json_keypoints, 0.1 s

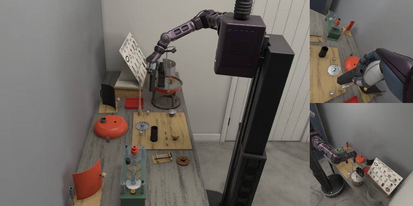R 452 -265 325, 4 6 -100, 54 84 7, 26, tips 13 18 104, 21 56 106, 5 57 105, -9 36 47, -18 35 43. Base. Camera 170 1115 983, 16 -84 -52, -98 -20 3
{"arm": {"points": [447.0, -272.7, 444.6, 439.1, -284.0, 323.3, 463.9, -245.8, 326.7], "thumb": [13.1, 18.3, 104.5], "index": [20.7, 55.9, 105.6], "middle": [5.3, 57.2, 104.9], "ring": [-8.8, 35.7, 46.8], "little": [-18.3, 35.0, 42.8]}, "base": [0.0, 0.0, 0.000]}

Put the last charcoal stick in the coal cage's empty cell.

{"arm": {"points": [443.7, -322.3, 472.2, 437.4, -328.1, 351.5, 455.9, -303.6, 353.3], "thumb": [15.3, 33.7, 100.5], "index": [19.3, 46.6, 102.9], "middle": [5.0, 51.6, 103.0], "ring": [-9.0, 35.8, 46.5], "little": [-18.0, 35.0, 42.9]}, "base": [-0.1, 0.1, 0.000]}
